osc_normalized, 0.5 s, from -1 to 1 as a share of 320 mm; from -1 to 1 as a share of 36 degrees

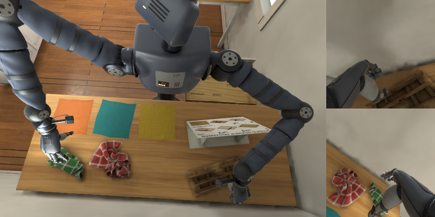R 415 -447 497, 0 0 -100, 100 0 0, 96, tips 15 -12 123, 21 106 124, 4 106 125, -13 107 122, -28 104 102. L 590 328 367, 0 0 -100, -95 -32 0, 36, tips 15 -21 124, 21 -72 125, 4 -73 125, -12 -73 122, -28 -75 109. Base. Camera 441 -22 1202, -30 0 -95, -4 100 1

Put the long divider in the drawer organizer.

[0.000, 0.000, 0.000, 0.000, 0.000, 0.000, -1.00, 0.000, 0.000, 0.000, 0.000, 0.000, 0.000, 0.000, 0.000, 0.000, 0.000, 0.000, 0.000, 0.000, 0.000, 0.000, 0.009, 0.047, -0.189, 0.000, 0.000, 0.000, 0.24, 0.000, 0.000, 0.000, 0.000, 0.000, 0.000, 0.000, 0.000, 0.000, 0.000, 0.000, 0.000, 0.000, 0.000, 0.000, 0.000, 0.000, 0.000]
